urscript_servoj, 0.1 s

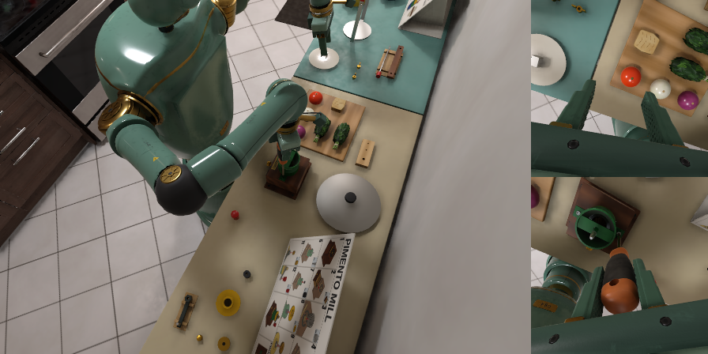R joints 118 28 -100 108 -104 104 5, 419 -92 244, -2 -2 -100, 64 -77 1, 32. L joints 83 79 -60 130 -134 121 16, 390 352 238, 23 3 -97, 15 -99 0, 55. Torso joints 341. Base. Camera 576 -478 940, -22 38 -90, 91 41 -5
servoj([2.0626, 0.4865, -1.7471, 1.8881, -1.8140, 1.8130, 0.0927]) # right
rq_move(180) # right
servoj([1.4432, 1.3829, -1.0387, 2.2719, -2.3366, 2.1044, 0.2844]) # left
rq_move(127) # left
set_torso([0.341])
set_base([0.000, 0.000, 0.0000])

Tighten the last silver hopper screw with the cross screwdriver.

servoj([2.0911, 0.4832, -1.7757, 1.8988, -1.7941, 1.7826, -0.3791]) # right
rq_move(202) # right
servoj([1.4427, 1.3835, -1.0386, 2.2722, -2.3362, 2.1036, 0.2846]) # left
set_base([0.000, 0.000, 0.0004])
